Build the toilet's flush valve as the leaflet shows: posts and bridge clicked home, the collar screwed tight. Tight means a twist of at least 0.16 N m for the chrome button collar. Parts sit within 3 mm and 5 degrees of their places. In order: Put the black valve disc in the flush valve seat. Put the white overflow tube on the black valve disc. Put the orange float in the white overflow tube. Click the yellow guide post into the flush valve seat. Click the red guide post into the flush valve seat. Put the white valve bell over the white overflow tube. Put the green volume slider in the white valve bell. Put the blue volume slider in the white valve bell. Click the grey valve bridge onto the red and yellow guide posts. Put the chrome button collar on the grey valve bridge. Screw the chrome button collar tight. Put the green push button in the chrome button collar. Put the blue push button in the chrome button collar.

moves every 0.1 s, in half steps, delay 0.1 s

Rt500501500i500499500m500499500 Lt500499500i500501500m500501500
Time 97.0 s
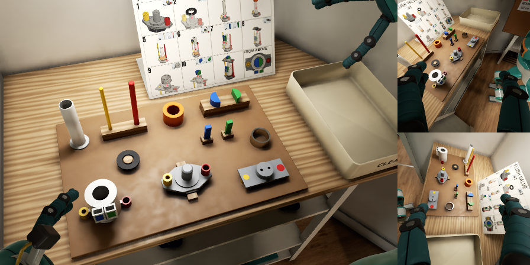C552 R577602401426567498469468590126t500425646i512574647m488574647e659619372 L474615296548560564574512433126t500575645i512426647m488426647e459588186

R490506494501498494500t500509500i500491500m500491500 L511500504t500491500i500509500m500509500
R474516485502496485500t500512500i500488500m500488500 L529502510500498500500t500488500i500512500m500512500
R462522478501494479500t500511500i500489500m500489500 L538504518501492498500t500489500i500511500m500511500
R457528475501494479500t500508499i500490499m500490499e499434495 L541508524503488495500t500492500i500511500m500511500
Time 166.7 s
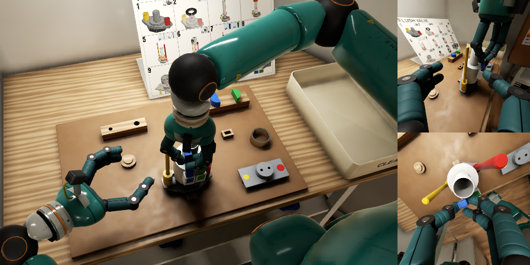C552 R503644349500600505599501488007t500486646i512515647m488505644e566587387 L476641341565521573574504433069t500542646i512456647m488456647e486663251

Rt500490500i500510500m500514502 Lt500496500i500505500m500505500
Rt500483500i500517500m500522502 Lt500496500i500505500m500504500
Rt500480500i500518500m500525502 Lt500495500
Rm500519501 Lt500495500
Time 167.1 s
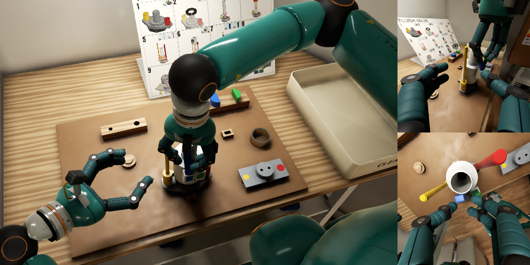C552 R503645349500600505599501488027t500477646i512524647m488517646e566587387 L476641341565521573574504433057t500539646i512465647m488465647e486663251

Lt500497500i500502500m500502500
Rm500505500 Li500501500m500501500
R500498500 Lt500499500
R501482498
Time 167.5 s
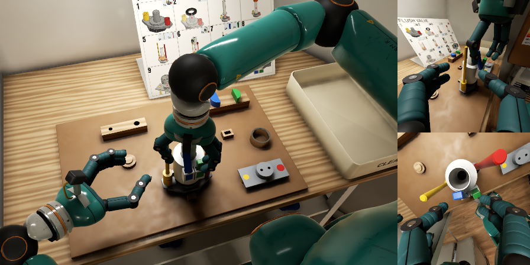C552 R503644349500600505599501488056t500462646i512536647m488535647e566587387 L476641341565521573574504433051t500535646i512467647m488467647e486663251

R501460498m500501500
R504440500
R514430503500502500500
R543442515500504500500
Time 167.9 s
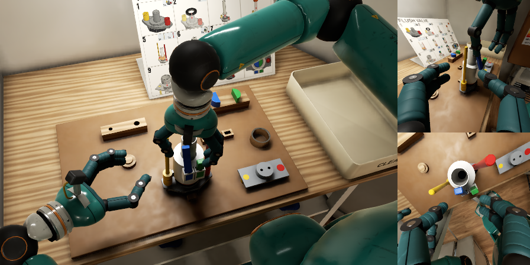C552 R503636349499600505599501488057t500462646i512537647m488536647e566583387 L476641341565521573574504433050t500535646i512467647m488467647e486663251

R579464529498504499500e582472522
R597494537496504500500
R599518537496504500500
R596540536496504499500
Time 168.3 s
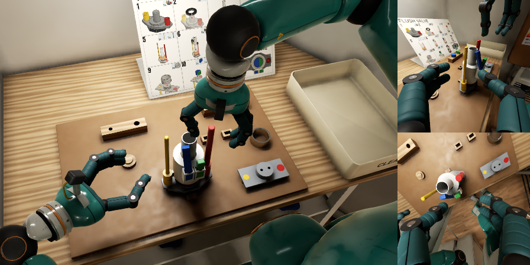C552 R518628354499600504599502485057t500462646i512537647m488536647e582577391 L476641341565521573574504433050t500535646i512467647m488467647e486663251

R588550533498504499500
R581564530497504501500
R572574529497504501500
R563582525498504499500
